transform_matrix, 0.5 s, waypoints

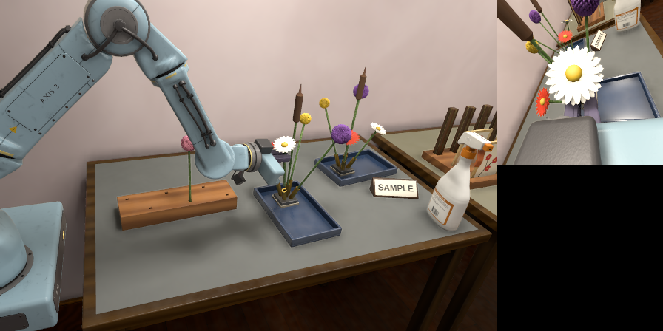R 710 65 195, 96 21 -18, 17 -96 -24, 5. Base. Camera 330 -659 628, 32 80 -50, 94 -33 7
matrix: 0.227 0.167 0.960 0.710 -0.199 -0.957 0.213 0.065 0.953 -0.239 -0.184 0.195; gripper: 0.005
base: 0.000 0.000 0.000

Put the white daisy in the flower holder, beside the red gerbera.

matrix: 0.229 0.166 0.959 0.714 -0.199 -0.957 0.213 0.069 0.953 -0.239 -0.186 0.178; gripper: 0.006
